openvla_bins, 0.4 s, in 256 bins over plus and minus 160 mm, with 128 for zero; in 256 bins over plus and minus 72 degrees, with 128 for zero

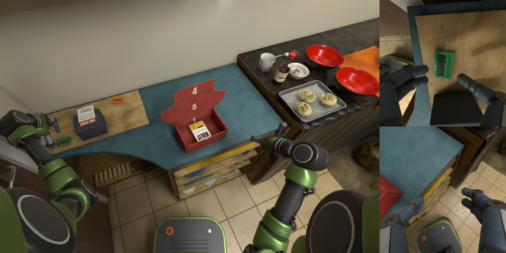R 313 70 721, 21 5 98, 92 33 -21, 73, tips 0 -46 146, 12 44 147, -12 44 146. L -615 55 828, 0 54 84, -23 -82 52, 50, tips 0 34 131, 12 -32 132, -12 -33 132. Base. Head 0 57. Camera 778, 0 -54 -84

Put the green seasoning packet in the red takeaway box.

128 128 128 128 128 128 149 128 128 128 128 128 128 128 128 128 128 139 145 128 128 128 101 128 128 128 128 128 128 128 128 128 128 128 128 128 128
